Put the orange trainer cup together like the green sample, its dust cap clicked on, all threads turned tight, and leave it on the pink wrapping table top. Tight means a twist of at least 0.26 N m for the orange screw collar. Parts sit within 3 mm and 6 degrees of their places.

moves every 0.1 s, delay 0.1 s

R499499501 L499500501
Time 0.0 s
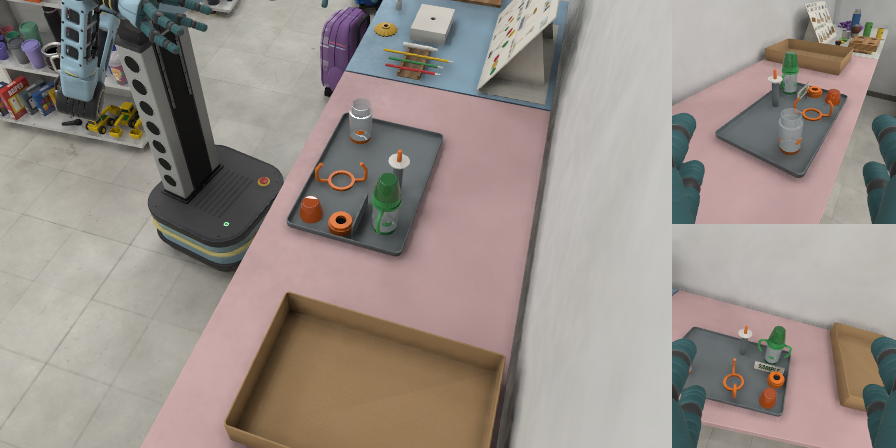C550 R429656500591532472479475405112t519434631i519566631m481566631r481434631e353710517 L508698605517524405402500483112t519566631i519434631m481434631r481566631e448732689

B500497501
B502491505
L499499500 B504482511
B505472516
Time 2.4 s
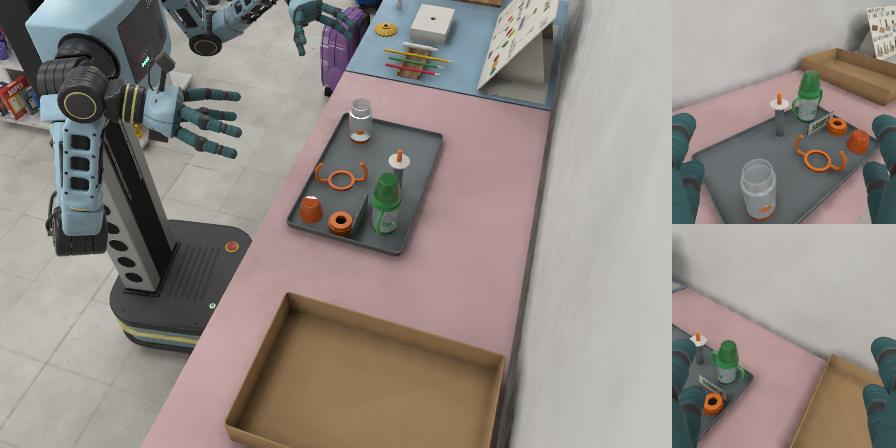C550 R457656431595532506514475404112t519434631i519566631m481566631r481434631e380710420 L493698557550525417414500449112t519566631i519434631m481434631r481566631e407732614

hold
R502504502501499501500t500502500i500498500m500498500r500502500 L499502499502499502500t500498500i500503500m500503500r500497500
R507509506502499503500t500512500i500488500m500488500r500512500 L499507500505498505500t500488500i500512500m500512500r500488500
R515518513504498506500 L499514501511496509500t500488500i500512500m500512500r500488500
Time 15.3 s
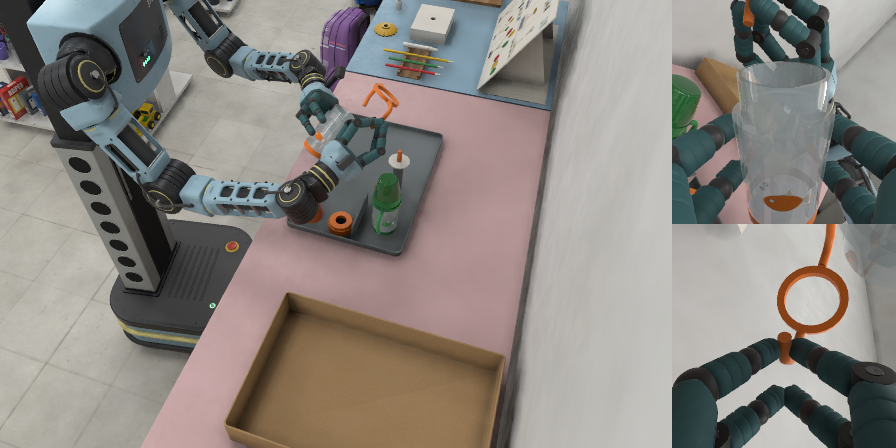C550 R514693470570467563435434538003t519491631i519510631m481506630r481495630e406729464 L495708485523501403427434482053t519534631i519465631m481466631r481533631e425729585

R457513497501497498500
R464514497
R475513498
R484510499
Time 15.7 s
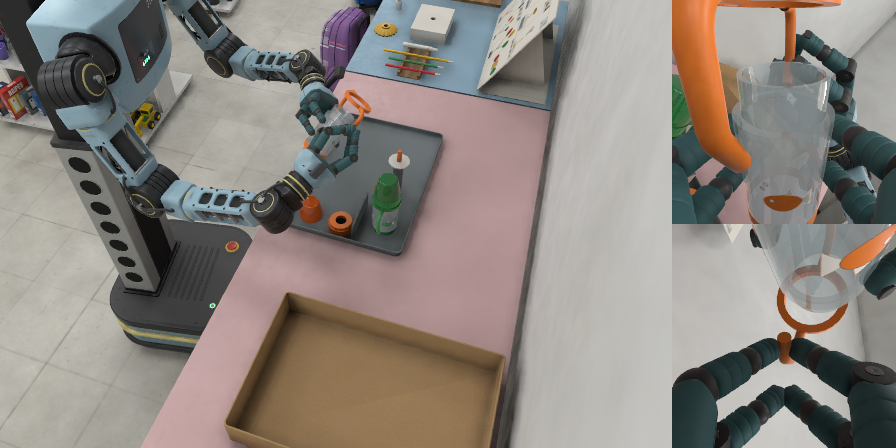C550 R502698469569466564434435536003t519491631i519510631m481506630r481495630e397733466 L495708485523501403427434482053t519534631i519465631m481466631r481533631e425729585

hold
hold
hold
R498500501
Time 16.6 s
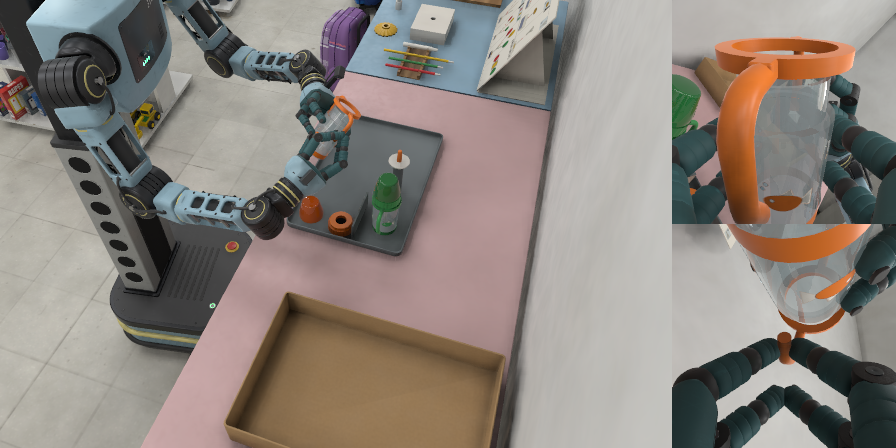C550 R501699469566467567432437536003t519491631i519510631m481506630r481495630e396733464 L495708486523501403427434482053t519534631i519465631m481466631r481533631e425729585

R500499497493494499500
R499499497 L499499501
R500500496
R498502498502502500500
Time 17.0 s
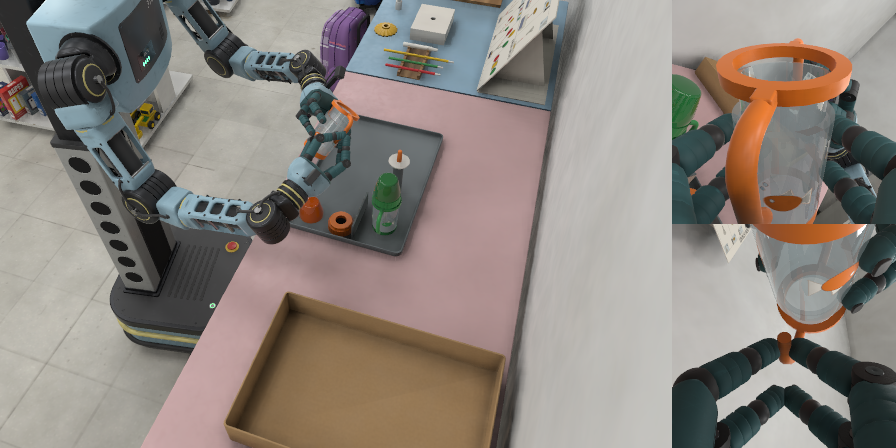C550 R501699467562470572429439536003t519491631i519510631m481506630r481495630e399731460 L495708485523501403427434482053t519534631i519465631m481466631r481533631e425729585

R495505499505504501500
R492507502507506502500
R490507503507507502500
R490508502
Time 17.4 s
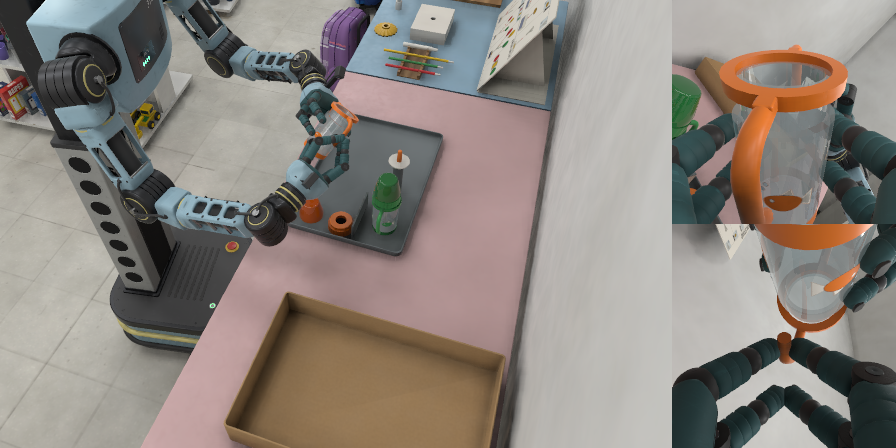C550 R499701467567467567432436536003t519491631i519510631m481506630r481495630e395733464 L495708485523501403427434482053t519534631i519465631m481466631r481533631e425729585

R491508500503503500500
R492508499502501500500
R493508499
R494506499
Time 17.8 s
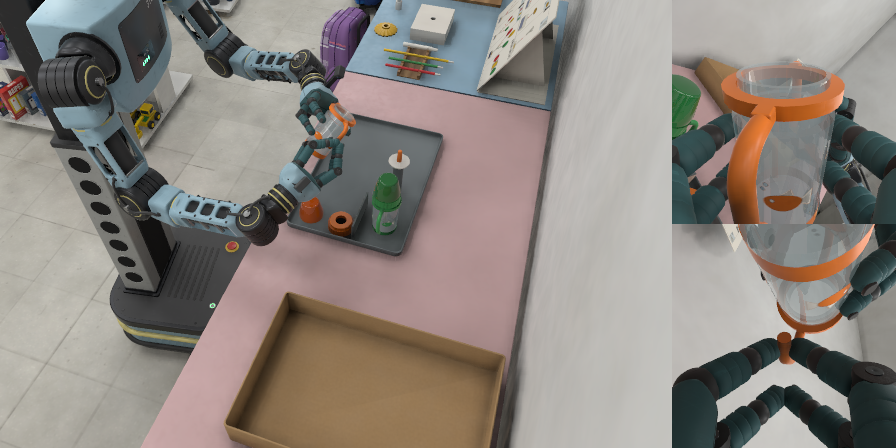C550 R497704467569466564434435536003t519491631i519510631m481506630r481495630e392735466 L495708486523501403427434482053t519534631i519465631m481466631r481533631e425729585

R495504500
hold
hold
hold
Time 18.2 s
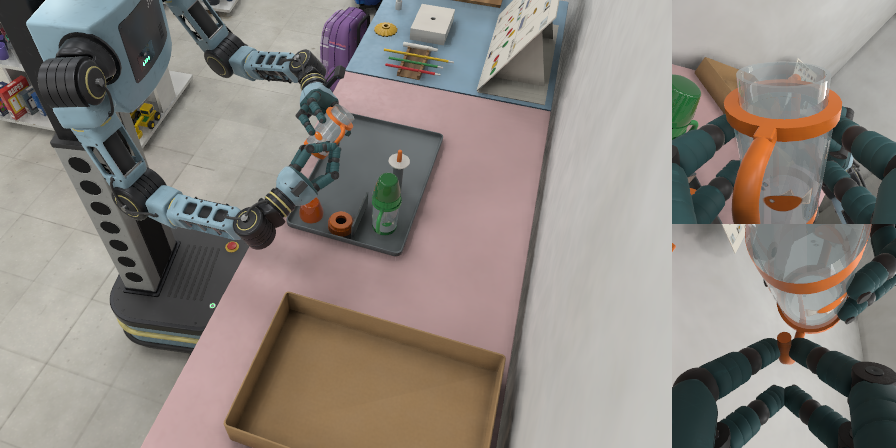C550 R496705467569466564434434536004t519491631i519510631m481506630r481494630e391735466 L495708486523501403427434482053t519534631i519465631m481466631r481533631e425729585

R498499500t500508497i500486493m500490495r500510495 Lt500486498i500523495m500522495r500479495
Rt500503499i500495498m500497498r500503498 Lt500476493i500537487m500537487r500465487
Rt500499500i500501500m500501500r500499500 Lt500469490i500547480m500546480r500455480
Rt500497500i500503500m500503500r500497500 Lm500546479r500455480
Rt500495500i500505500m500505500r500495500 Li500547479
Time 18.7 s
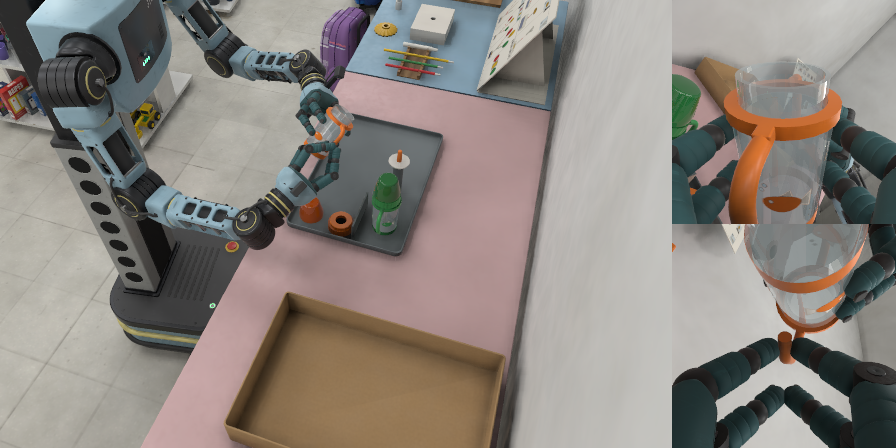C550 R496705466569465564434434536009t519488631i519513632m481508630r481492630e391735466 L495708485523501403427434482051t519532630i519465631m481466631r481532631e425729585

R498500500t500486499i500513499m500514500r500486500
R496500497t500489500i500510500m500514501r500486501
R492500492t500493500
R487496484499500499500i500502500 L499500502501500499500
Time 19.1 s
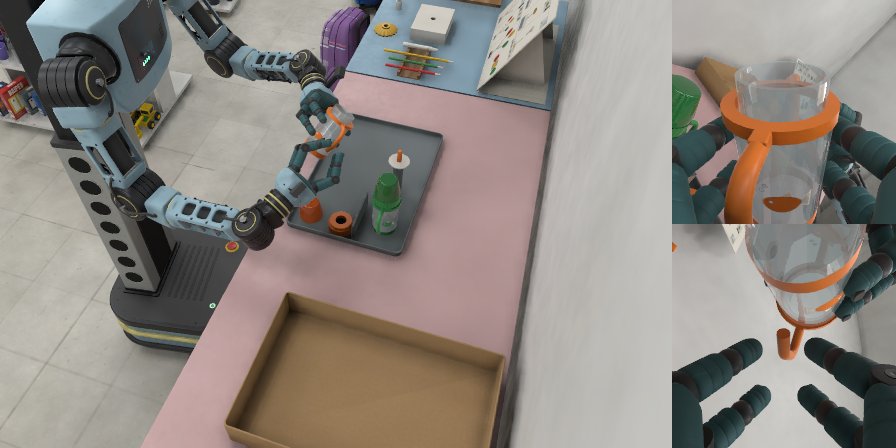C550 R495705465569466564434434536030t519477631i519523631m481521631r481479631e390735465 L495708486523501403427434482051t519532630i519465631m481466631r481532631e425729585

R484491477498500499500e497499489 L499502504502500498500
R486486476494500496500 L500504507504500496500
R491482482488501492500r500499500 L502507510506500494500
R501483497479501486500m500501500 L503509512508500491500
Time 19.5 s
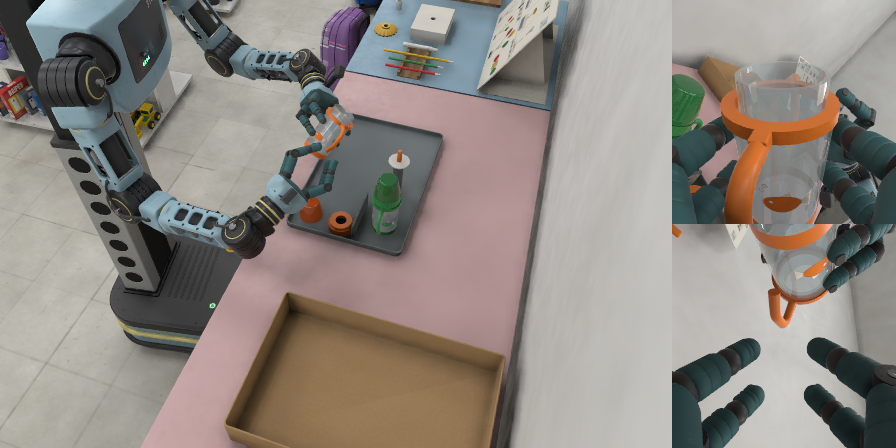C550 R491701458567467566431441541030t519477631i519523631m481522631r481478631e389734461 L495710487523505403424439479051t519532630i519465631m481466631r481532631e425729587

R510485513471502481500 L504510514510500490500
R518489527465501477500 L503511516511500489500e503499511
R521492534462501473500 L503512517511500489500e503499512
R522494537461501471500 L503513517511500488500
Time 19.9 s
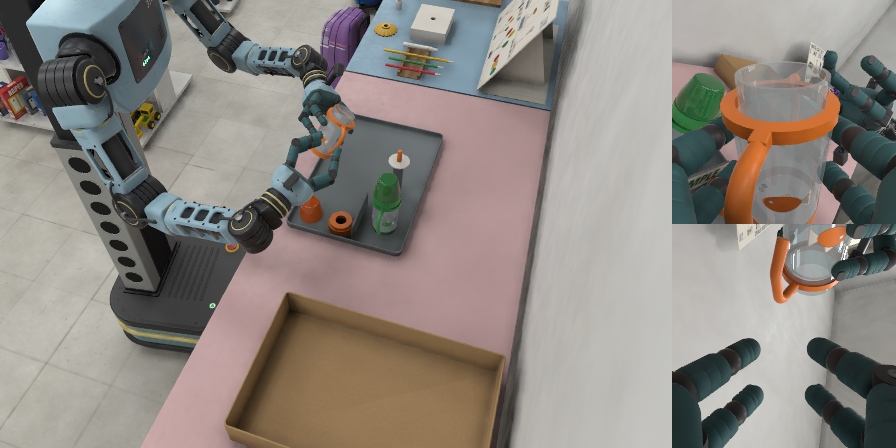C550 R497698466561477576421479557030t519477631i519523631m481523631r481477631e396732458 L497714492524513404417451472051t519532630i519465631m481466631r481532631e426729591

R521496537460500470500 L504513516511500488500
R519498536460499470500 L503512516511500488500
R518499534460498469500e524487496 L503512516511500489500
R517501532460497468500 L503512516511500489500
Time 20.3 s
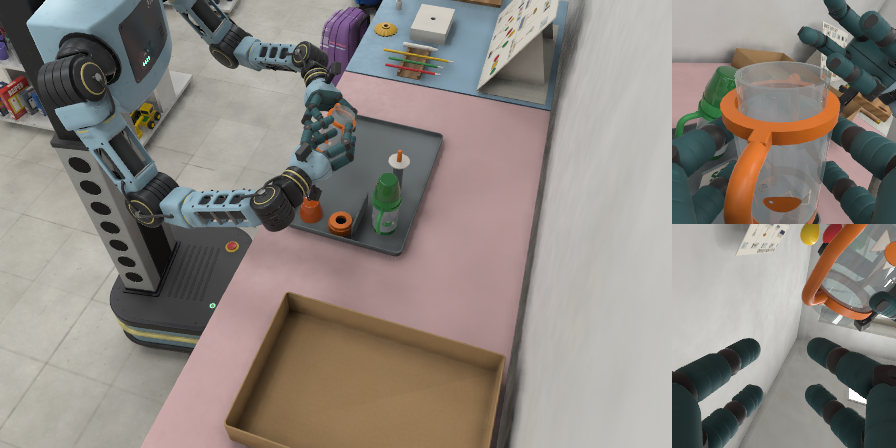C550 R502698476556491583421525556030t519477631i519523631m481523631r481477631e404728456 L498718496526520406412464468051t519532630i519465631m481466631r481532631e427728596

R516502530461496468500 L503512516511500489500
R515503528461495468500 L504512516511500488500
R513504525461494468500 L503512515511500488500
R513505522462493468500 L503513515511500488500
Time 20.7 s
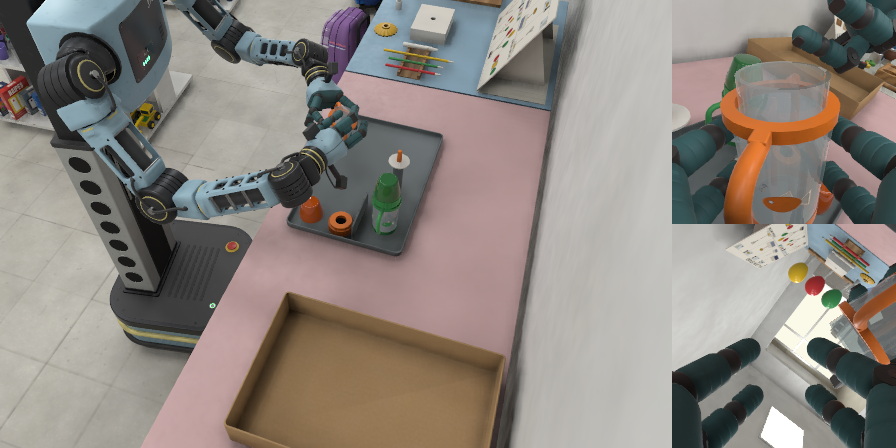C550 R508700486550510586439574527030t519477631i519523631m481523631r481477631e410724454 L500723502530529409409482464051t519532630i519465631m481466631r481532631e428727600

R512505520462492468500 L503512515511500489500
R512506516462490468500e517485495 L503512516512500489500
R512507513462489468500 L503512516512500489500
R512508510462488468500 L503513516511500488500
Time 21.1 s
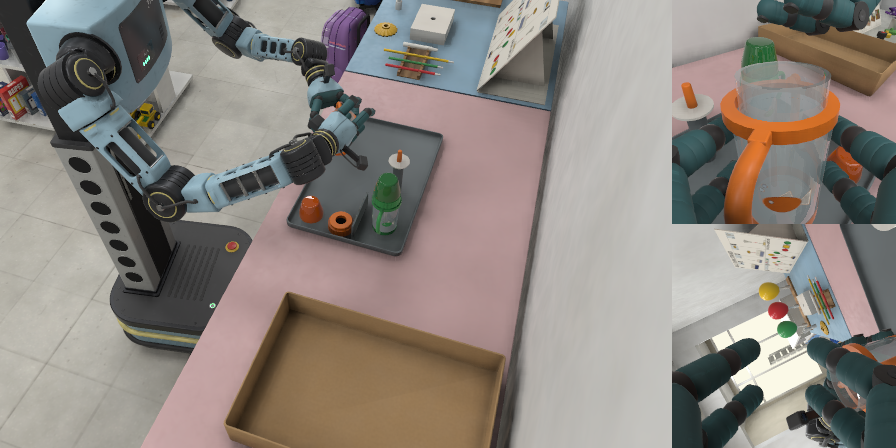C550 R512702490548526584465593491030t519477631i519523631m481523631r481477631e415719452 L501727506534536413407496462051t519532630i519465631m481466631r481532631e428726605

R511508508463487469500 L503513515511500488500
R511508505463486470500 L503513515511500488500
R511507502463485470500 L503512515511500489500
R511507499462484471500 L503511514510500490500e498499507
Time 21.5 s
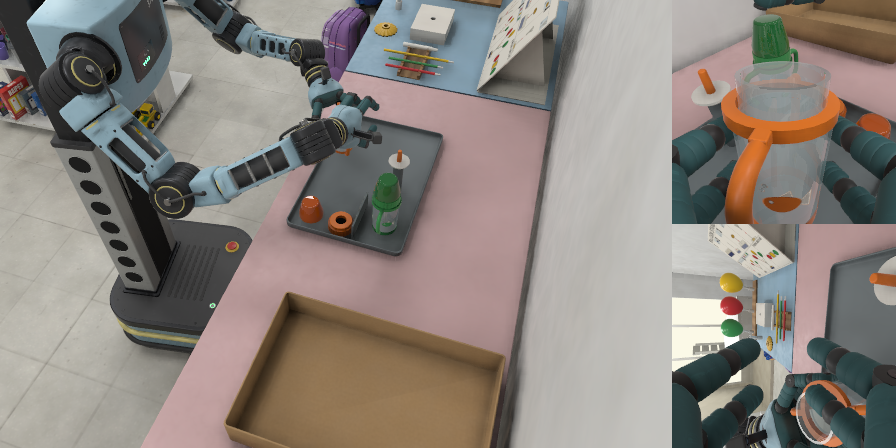C550 R516705492548543577501587451030t519477631i519523631m481523631r481477631e420714449 L502731511539541417408512463051t519532630i519465631m481466631r481532631e427726609

R511508496462483472500 L503510512509500491500
R511507493461482473500 L502508510507500493500
R512507490461482474500 L501505507505500495500
R512506488462481475500e511483495 L500503504503500497500
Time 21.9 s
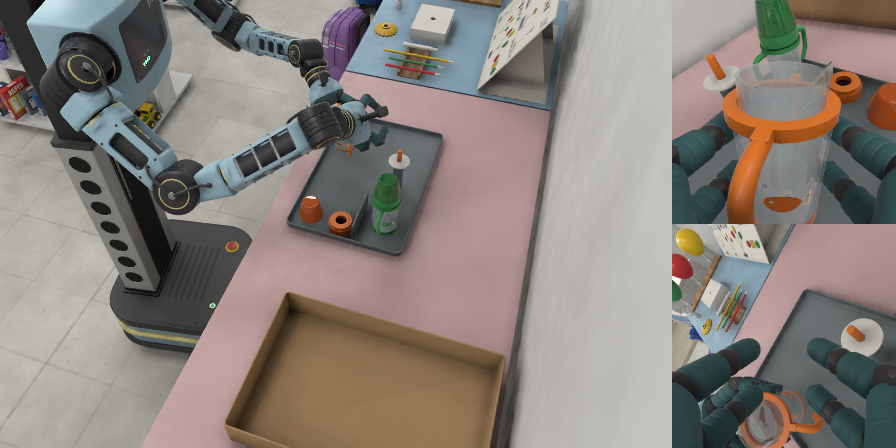C550 R520709490550560563539549422030t519477631i519523631m481523631r481477631e423708446 L504734515543545421410524465051t519532630i519465631m481466631r481532631e426726610

R513507487463481477500 L499501502502500498500
R514511489466482480500
R516516494471485484500
R517522501479489489500
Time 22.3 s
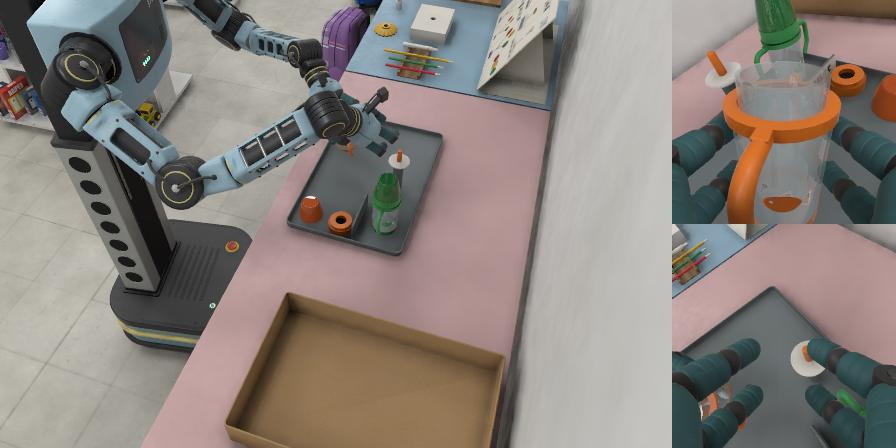C550 R525712486553568550559513421030t519477631i519523631m481523631r481477631e426703445 L504735515543545422410525465051t519532630i519465631m481466631r481532631e426726611

R517525506487493493500
R514523508
R510518508497499498500
R505511506
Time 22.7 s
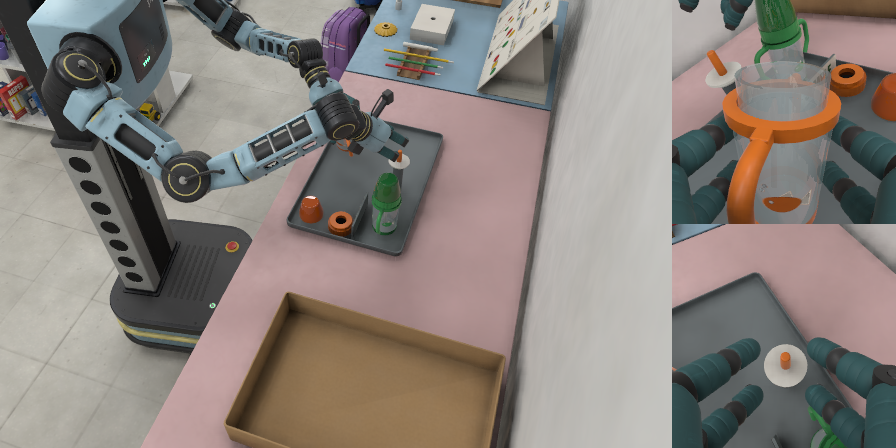C550 R530720488554571546565500424030t519477631i519523631m481523631r481477631e428702448 L504735515543545422410525465051t519532630i519465631m481466631r481532631e426726611

hold
R500501501
hold
hold
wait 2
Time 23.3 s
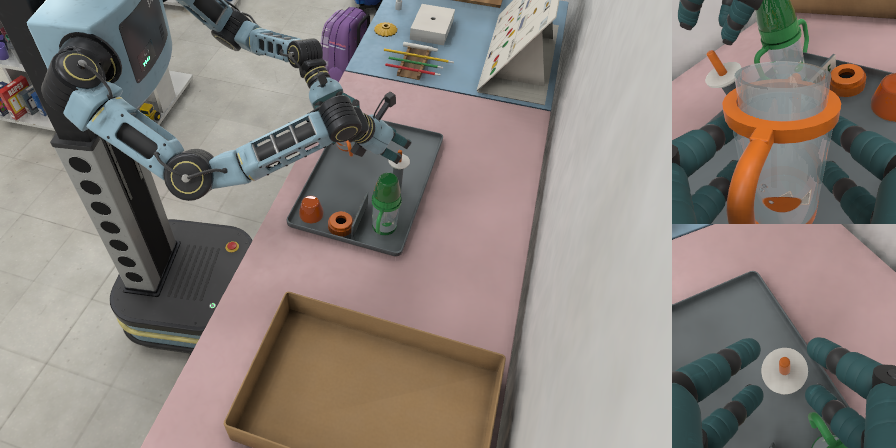C550 R531721489554571545564500424030t519477631i519523631m481523631r481477631e429703449 L504735515543545422410525465051t519532630i519465631m481466631r481532631e426726611

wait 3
R500501500t500505500i500494500m500496500r500504500
R502503502
R504506504t500505500m500496500r500504500
R506510506t500501500i500498499m500499500r500501500
R508512508t500504499i500493498m500494499r500506499
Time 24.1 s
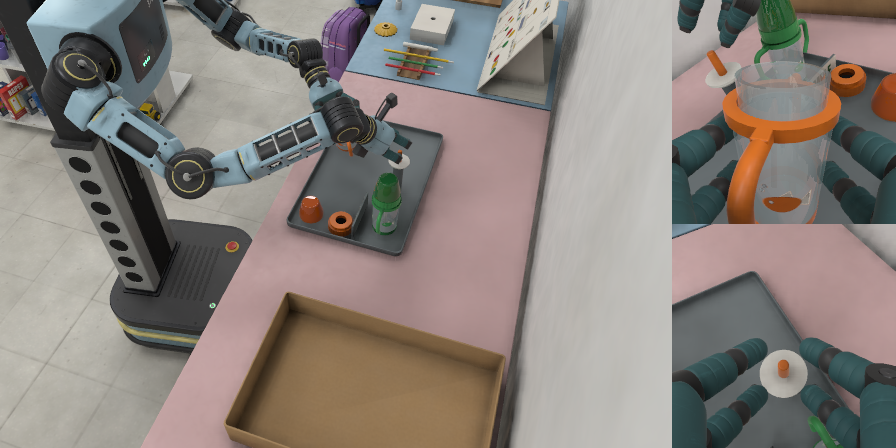C550 R533724490554571546565500424019t519482631i519517631m481519631r481481631e429702450 L504735515543545422410525465051t519532630i519465631m481466631r481532631e426726611

R509514508t500501500i500499500m500498500r500502500
R509513508501500499500t500503499i500495499m500495499r500505499
R507511508t500499501i500502501m500500501r500500501
R505508506
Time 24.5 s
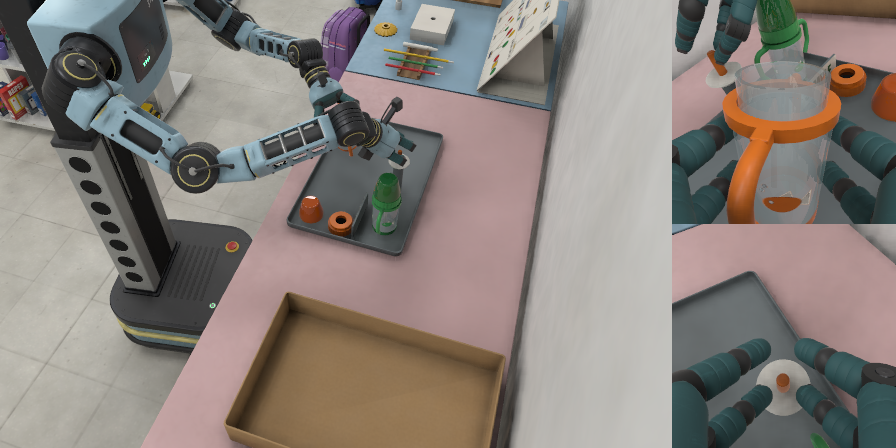C550 R536728492554570546565500424015t519484631i519514631m481516631r481484631e431702453 L504735515543545422410525465051t519532630i519465631m481466631r481532631e426726611

R503505504
hold
R500501501
hold
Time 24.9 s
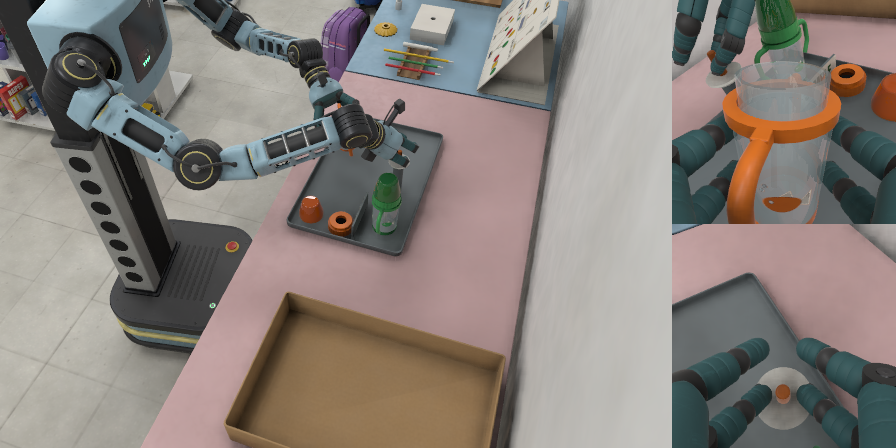C550 R537729493554570546565500424017t519483631i519516631m481517631r481483631e432702455 L504735515543545422410525465051t519532630i519465631m481466631r481532631e426726611

hold
hold
R499500501t500506500i500495500m500494500r500506500
hold
R500500501t500506500i500495500m500494500r500506500
